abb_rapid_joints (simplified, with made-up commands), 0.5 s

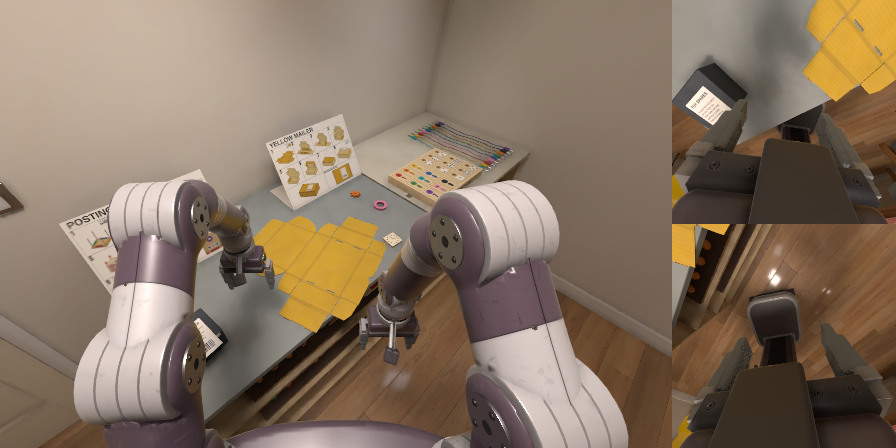R joints -15 14 26 124 0 17 15, 328 -116 184, 0 0 -100, 0 -100 0, 94. L joints 4 32 18 92 0 39 -4, 483 221 201, 0 0 -100, 0 -100 0, 94. Torso joints 777. Base. Camera 23 5 857, 72 -1 -69, -1 -100 0
T_ROB_R: MoveAbsJ [-14.7,13.5,25.9,123.6,-0.1,17.0,14.8], v10, fine, tool0;
T_ROB_R: g_MoveTo 94.0;
T_ROB_L: MoveAbsJ [3.9,31.5,17.5,91.9,0.0,39.1,-3.9], v10, fine, tool0;
T_ROB_L: g_MoveTo 94.0;
Set_torso [777.2];
Set_base [0.0,0.0,0.0];

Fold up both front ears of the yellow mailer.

T_ROB_R: MoveAbsJ [-14.5,13.6,25.9,123.5,0.1,17.1,14.4], v100, fine, tool0;
T_ROB_L: MoveAbsJ [3.8,31.7,17.5,91.8,-0.1,39.2,-3.7], v50, fine, tool0;
Set_base [17.2,-74.0,7.0];
